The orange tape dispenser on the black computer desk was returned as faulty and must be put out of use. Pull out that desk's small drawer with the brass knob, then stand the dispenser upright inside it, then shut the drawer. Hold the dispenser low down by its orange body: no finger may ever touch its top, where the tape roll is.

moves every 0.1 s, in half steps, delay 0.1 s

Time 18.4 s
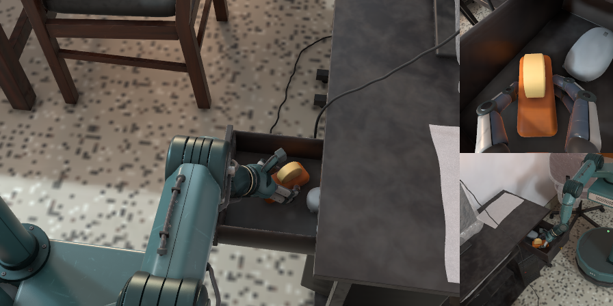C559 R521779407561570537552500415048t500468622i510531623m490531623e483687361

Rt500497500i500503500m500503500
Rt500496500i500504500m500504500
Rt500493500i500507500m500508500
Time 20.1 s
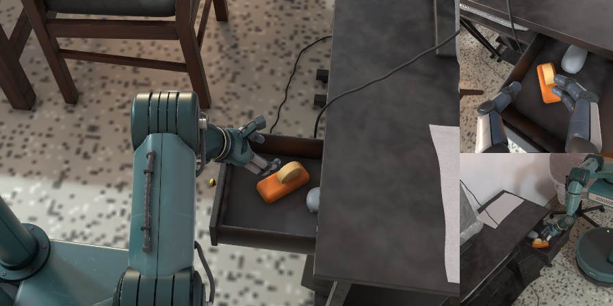C559 R508753411565571529536505407046t500470622i510531623m490530623e474663364

R415498523507536505500t500503500i500498500m500497500
R417498523506536507500t500510498i500493499m500492499
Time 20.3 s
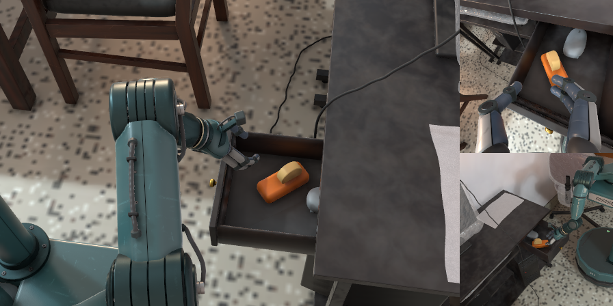C559 R499753413567571522523509403042t500472622i510528623m490528623e466663369

R419498523506536507500t500502500i500498500m500498500
R427510521508534506500t500498501i500500501m500501501
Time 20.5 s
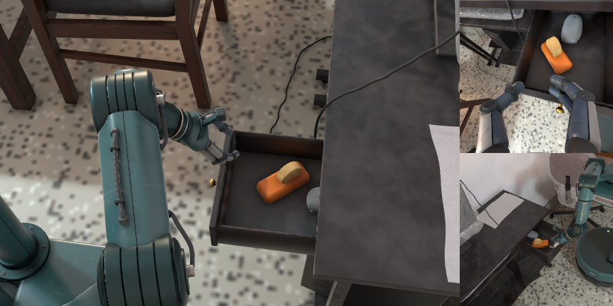C559 R488753416567573513506512401033t500477621i510525622m490524623e456665375

R440526518508534506500m500503501
R470552511508534506500m500502500
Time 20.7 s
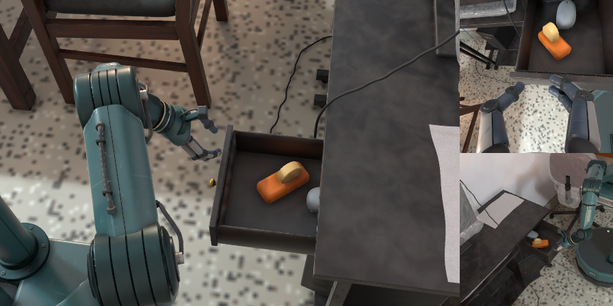C559 R482755418567574508496514401037t500474622i510526623m490525623e453666377

R495572505505530505500t500499500
R508570500505522505500
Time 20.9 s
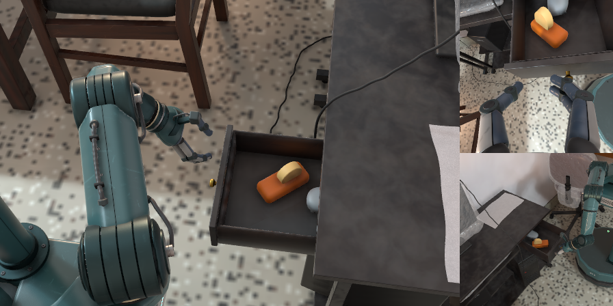C559 R480764419566575499481516403040t500473623i510527623m490526623e450677381

R511552495505514503500
R509528496502508502500
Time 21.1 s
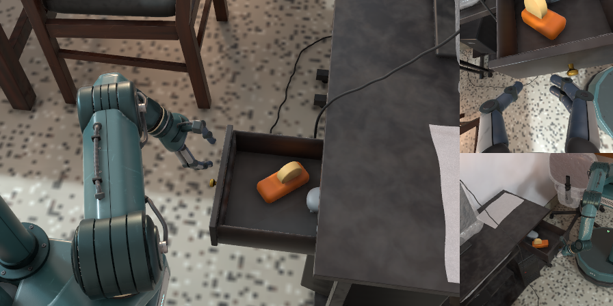C559 R481769419565576497476517404040t500473622i510527623m490527623e450681382

hold
hold
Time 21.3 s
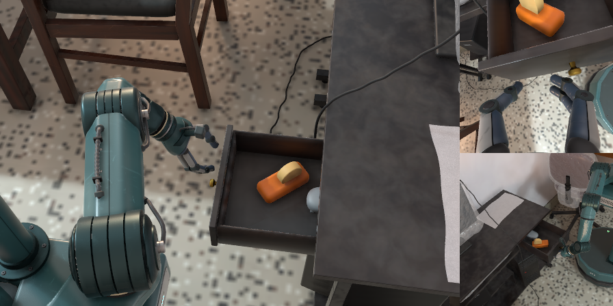C559 R482771419564576496473517405040t500473622i510527623m490527623e450685382

hold
hold
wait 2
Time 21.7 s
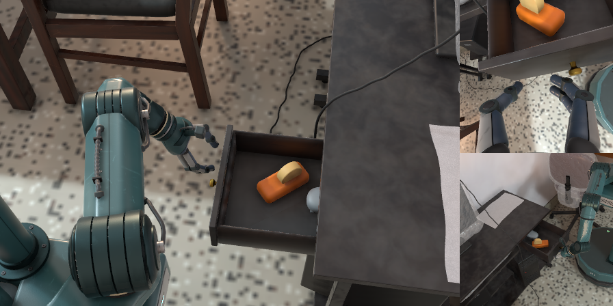C559 R482771419564576496474517405040t500473622i510527623m490527623e450685382

R503498495
hold
hold
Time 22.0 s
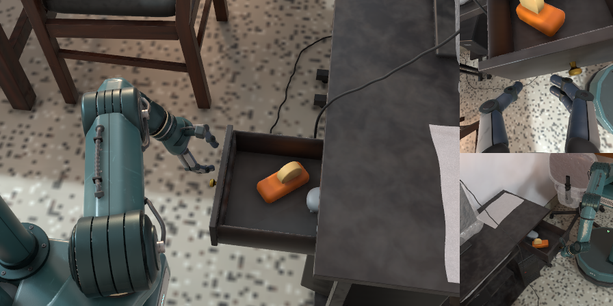C559 R482771419564576496474517405040t500473622i510527623m490527623e451685382

hold
R518498496
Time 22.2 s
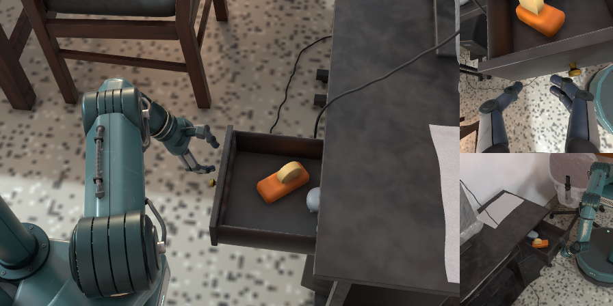C559 R482771419564576496474517405040t500473622i510527623m490527623e451684382

R535498492
R551498488
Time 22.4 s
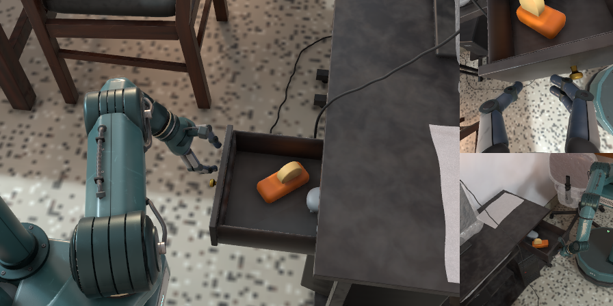C559 R484771418564576496474517405040t500473622i510527623m490527623e452684382

R563500488499500496500
R580500484498500492500
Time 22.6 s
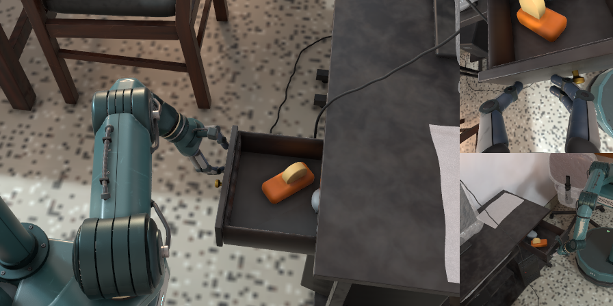C559 R489771418564576496474517405040t500473622i510528623m490527623e455684382

R593500483498502492500i500499500
R600500481498502490500
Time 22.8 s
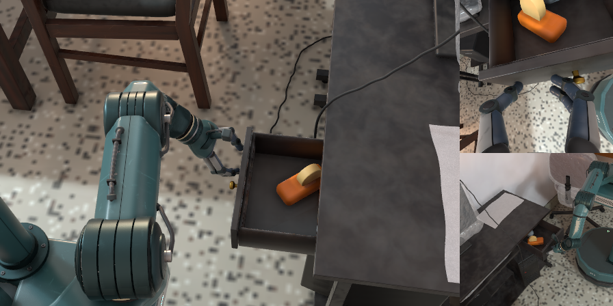C559 R498771417567574495474517405040t500473622i510528623m490527623e459685381

R600500481498502490500t500499500i500498500
R600500479498502490500
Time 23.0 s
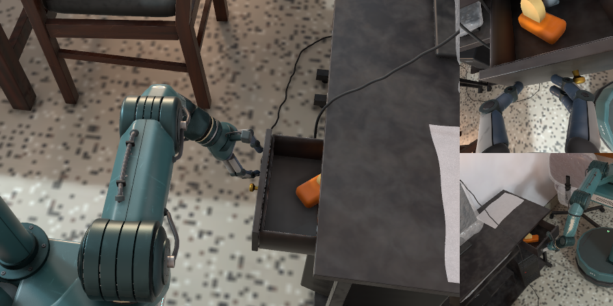C559 R508771415569572494474517405040t500473622i510528623m490527623e465686380

R598500480498502490500
R596500480498502490500
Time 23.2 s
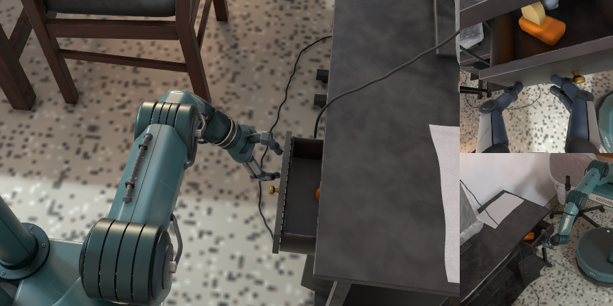C559 R519771414571570493474517405039t500473622i510527623m490527623e471689379

R590498482498502492500
R574498483498500492500
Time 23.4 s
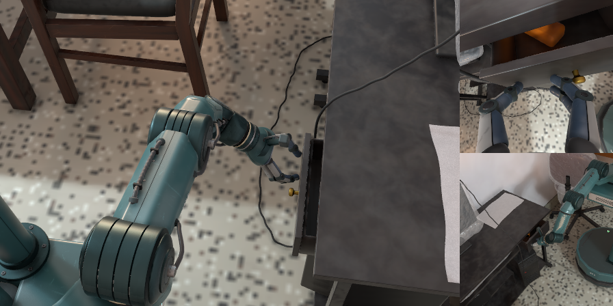C559 R528771412574567492474517405039t500473622i510526623m490527623e475692377

R555498488t500498501i500501500
R539498489
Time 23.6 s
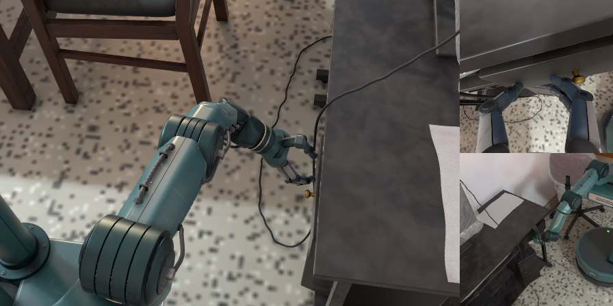C559 R536772411575565491474517405039t500473622i510526623m490527623e479695375

R529498491
R517498492
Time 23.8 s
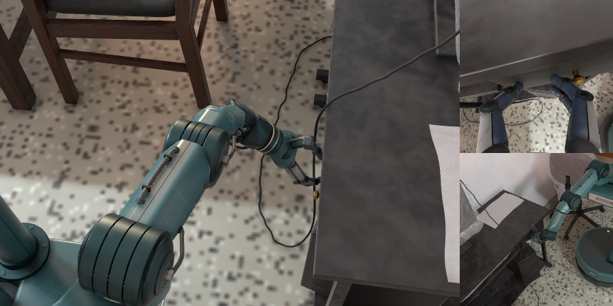C559 R540772411575565492475517405039t500474622i510527623m490527623e482697374

Rt500497500
Ri500499500
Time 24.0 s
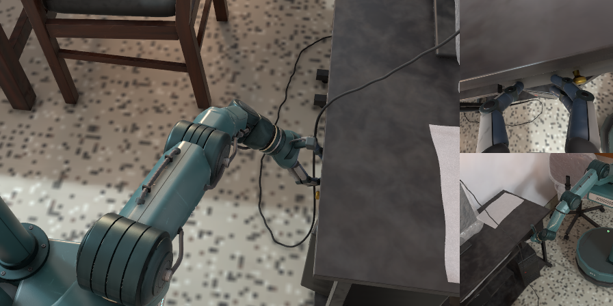C559 R540772411575565492475517405039t500474622i510527623m490527623e482697374

hold
R505494495t500496501
R489480496
R469462499t500491501i500504500m500504500e495456507
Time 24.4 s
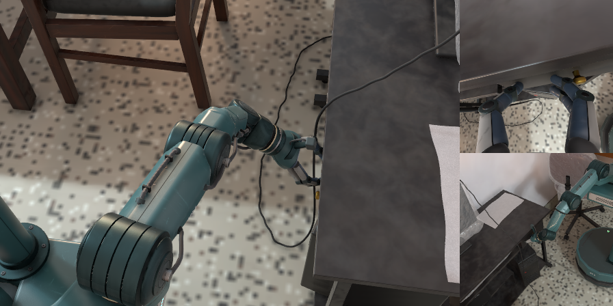C559 R540771411575565492475517405039t500473622i510527623m490527623e482697374

R448450504t500487500i500512500m500512500e482444512
R437442504500502500500t500497500i500504500m500504500
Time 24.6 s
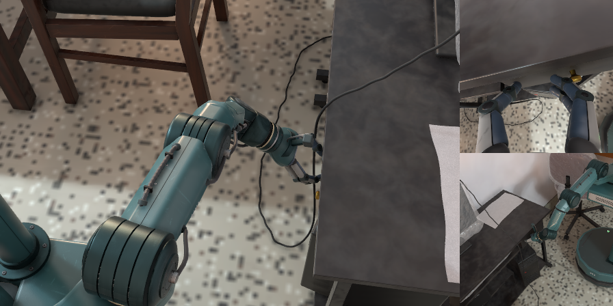C559 R537768411575565492474517405044t500469623i510527623m490527623e482691374

R433438505t500494500i500509500m500509500
R436440506
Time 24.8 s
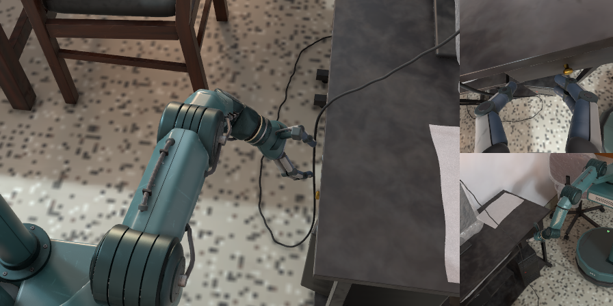C559 R529760412575565492474518405056t500463623i510534623m490534623e477680376

R446450504t500488500i500513500m500514500
R457462501t500482500i500519500m500519500
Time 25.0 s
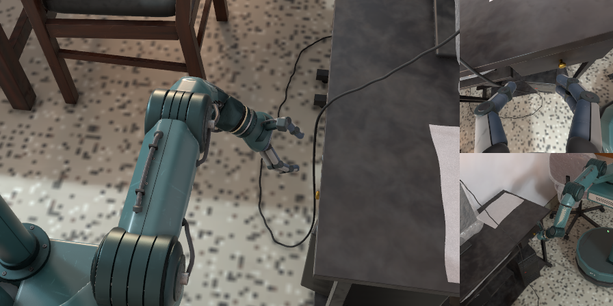C559 R524756412575565492474518405062t500461623i510537623m490537623e475677377

R476478501t500478500i500522500m500522500
Rt500484499i500516499
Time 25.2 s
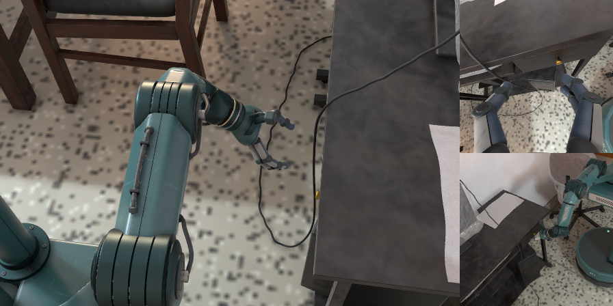C559 R518751413575565492474518405088t500448623i510551624m490551624e471672377

R500498498
Rt500498499
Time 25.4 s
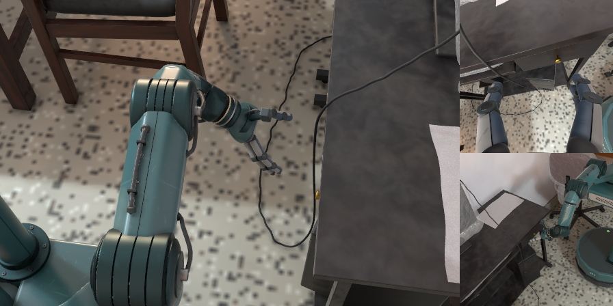C559 R518750413575565491474518405106t500438623i510561624m490561624e471672377

hold
hold
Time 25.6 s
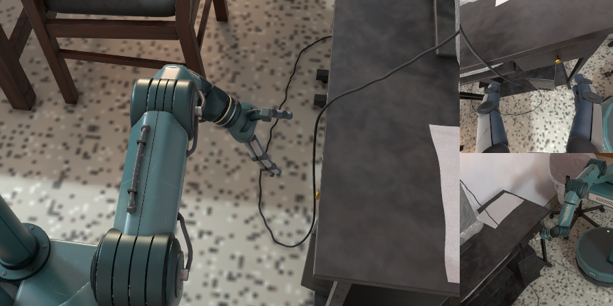C559 R518751413575565491474517405106t500437623i510562623m490563623e471672377

hold
hold
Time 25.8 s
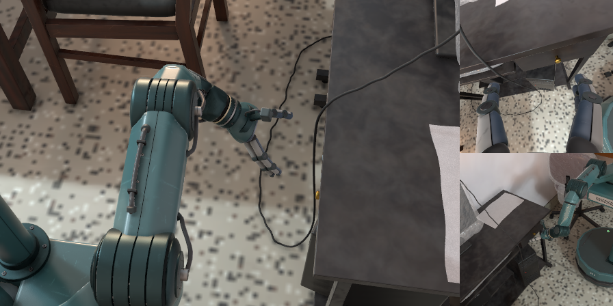C559 R518751413575565491474517405106t500436622i510562623m490563623e471672377

hold
hold
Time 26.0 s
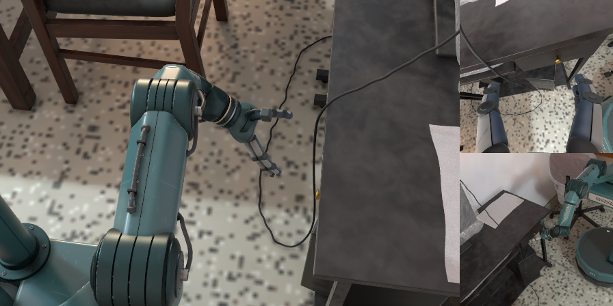C559 R518751413575565491474517405106t500436622i510562623m490562623e471672377

hold
hold
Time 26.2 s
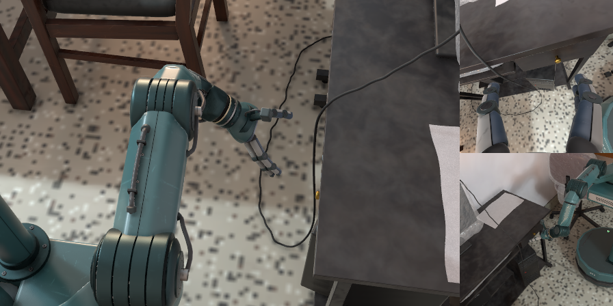C559 R518751413575565491474517405106t500436622i510562623m490562623e471672377

done
